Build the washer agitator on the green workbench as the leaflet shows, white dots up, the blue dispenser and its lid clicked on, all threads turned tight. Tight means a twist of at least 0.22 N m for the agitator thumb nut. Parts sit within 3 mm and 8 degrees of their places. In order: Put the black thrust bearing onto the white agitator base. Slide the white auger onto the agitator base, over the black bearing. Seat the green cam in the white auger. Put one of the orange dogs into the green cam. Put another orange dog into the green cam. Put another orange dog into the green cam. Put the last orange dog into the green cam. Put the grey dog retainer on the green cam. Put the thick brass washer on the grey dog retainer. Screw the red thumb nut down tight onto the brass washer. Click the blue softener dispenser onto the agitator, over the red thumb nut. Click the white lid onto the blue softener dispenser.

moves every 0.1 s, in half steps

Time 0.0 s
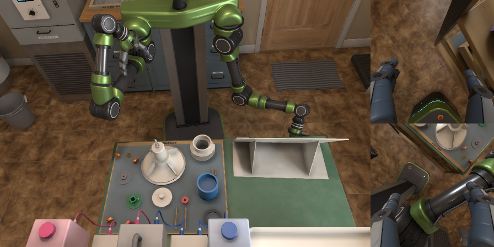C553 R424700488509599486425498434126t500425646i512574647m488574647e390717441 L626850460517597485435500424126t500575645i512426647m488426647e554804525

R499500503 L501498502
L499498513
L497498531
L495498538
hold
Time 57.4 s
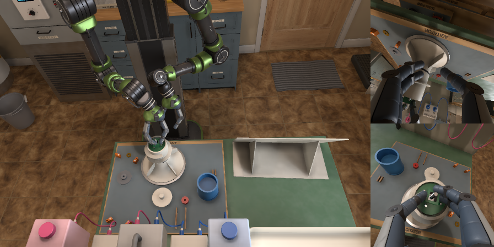C553 R444741410501573432407475472015t500482646i512510644m488519647e377728505 L455760443486579440597522506032t500525645i512476647m488476647e515721525

hold
hold
hold
R499500498
R500500496
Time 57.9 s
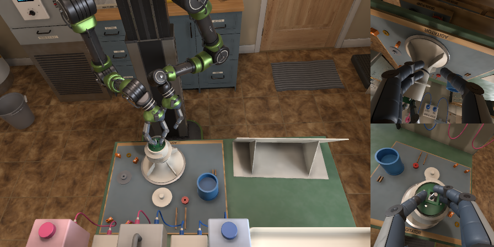C553 R444741409501573432407475472015t500482646i512510644m488519647e377728505 L455760443486579440597522506032t500525645i512476647m488476647e515721525

R503500497498494501500
R505498502498492501500
R505498507500498500500
R502498512500510500500
R498500511500514500500
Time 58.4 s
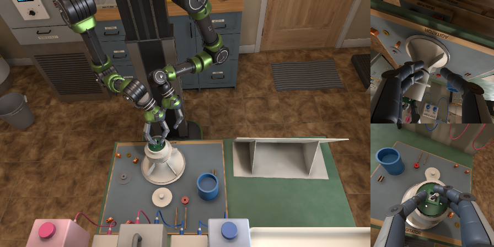C553 R444741410500573432407474472015t500483646i512510644m488520647e377728505 L455760443486579440597522506032t500525645i512476647m488476647e515721525

R495500510
R491500505500496500500
R487500501500486500500
R488500496
R493500492500496500500
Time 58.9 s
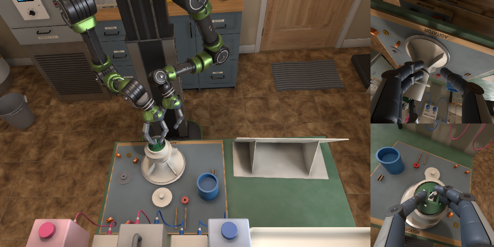C553 R443741410502573432408475470016t500482646i512510645m488519647e376728506 L455760443486579440597522506032t500525645i512476647m488476647e515721525

R501500491500510500500t500509496m500488495
R503500492500516500500
R504502499500510500500
R500500506500498500500
hold
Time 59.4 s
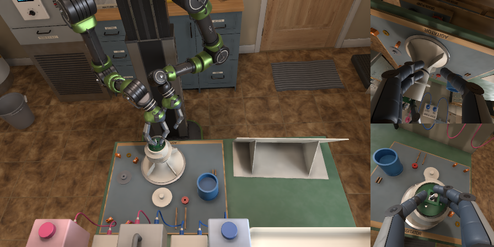C553 R444741409500573432407475473015t500483645i512510644m488519646e377728505 L455760443486579440597522506032t500525645i512476647m488476647e515721525

hold
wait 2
R499500503
R499502503
R499506503
R499508503
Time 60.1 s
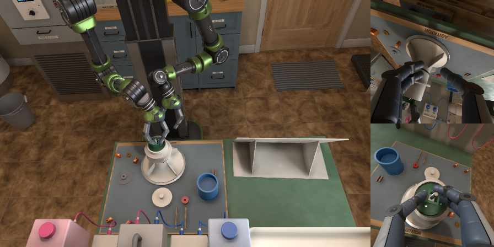C553 R444742409501573432407475472015t500483645i512510644m488519646e377728505 L455760443486579440597522506032t500525645i512476647m488476647e515721525

R499508503
hold
hold
Rt500508498
hold
hold
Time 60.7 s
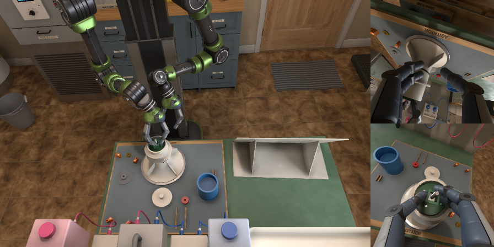C553 R444743409501573432407475472015t500483645i512510644m488519646e376728506 L455760443486579440597522506032t500525645i512476647m488476647e515721525

Rt500507498
Rt500504499m500494498
Rt500499500m500501500
Rt500498500i500502500m500502500
Rt500497500i500503500m500503500
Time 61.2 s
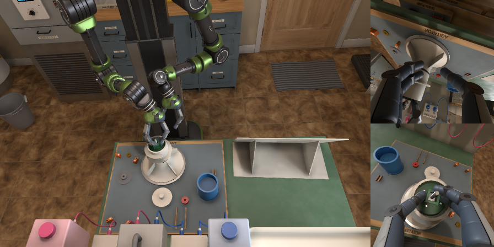C553 R444743410501573432407475472019t500481645i512511644m488521647e376728506 L455760443486579440597522506032t500525645i512476647m488476647e515721525

Rt500497500i500505500m500503500
hold
Rt500498500i500506501m500499500
Ri500506502m500499500
R500478500t500499500i500506502
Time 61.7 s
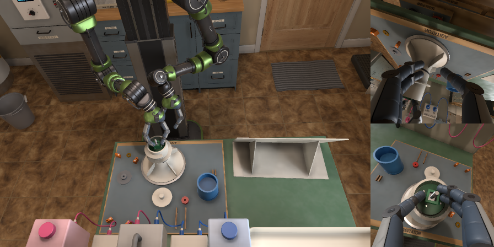C553 R444743410500573432407475472026t500477645i512519646m488523647e376728506 L455760443486579440597522506032t500525645i512476647m488476647e515721525

R497446497t500499500
R489426483490492506500i500503500
R480426465471480513500i500502500
R468442446454468526500
R461458432441462536500
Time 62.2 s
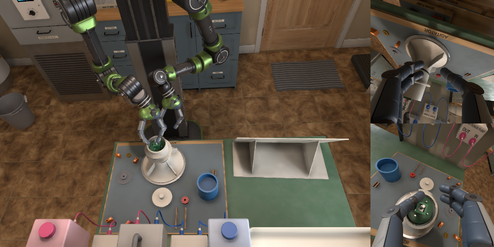C553 R440730403503562421413462467029t500477646i512522646m488523647e378728503 L455760443486579440597522506032t500525645i512476647m488476647e515721525

R455468423437458543500
R453476417436458551500
R452480416437458554500
R452486414441460559500
R452498414445460564500
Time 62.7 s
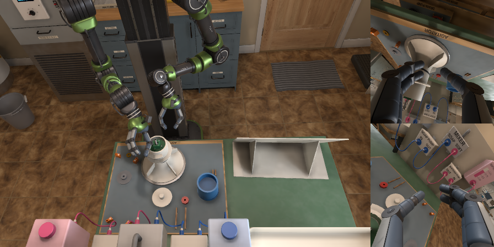C553 R432726387512530405440426469029t500477646i512522646m488523647e377728505 L455760443486579440597522506032t500525645i512476647m488476647e515721525

R452510414449460567500
R454526415455460571500
R456538419460458573500
R458552426467458575500
R461562433471456575500
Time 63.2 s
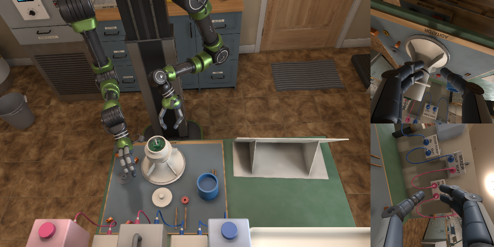C553 R424730370531510405490401487029t500477646i512522646m488523647e379728500 L455760443486579440597522506032t500525645i512476647m488476647e515721525

R464570441476454576500
R468574444478452577500
R469574448483450577500
R470574450485450577500
R470572451487448576500
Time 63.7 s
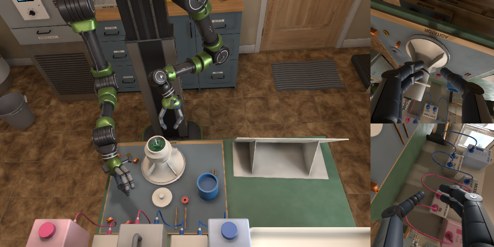C553 R417747357556521420547412510029t500477646i512522646m488523647e380727490 L455760443486579440597522506032t500525645i512476647m488476647e515721525

R472572451488448575500
R473570453490446575500
R475568452492444574500
R473566453496442572500
R475564452498442572500
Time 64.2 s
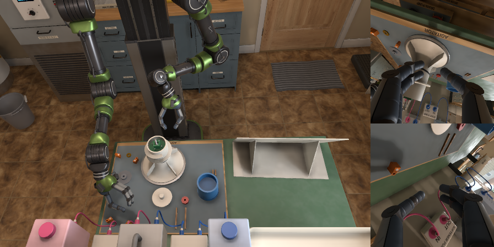C553 R413760348566545440573442536029t500477646i512522646m488523647e380723474 L455760443486579440597522506032t500525645i512476647m488476647e516721525

R476562454501442568500
R479558457502444566500
R483550462505450556500
R486542469506456549500
R489528478507468534500
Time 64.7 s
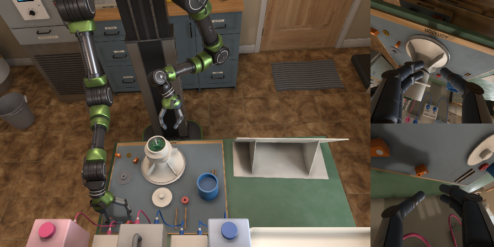C553 R408773339557575467571474565029t500477646i512522646m488523647e382715456 L455760443486579440597522506032t500525645i512476647m488476647e516721525

R494514490503480520500
R497504497502492510500
hold
hold
hold
hold
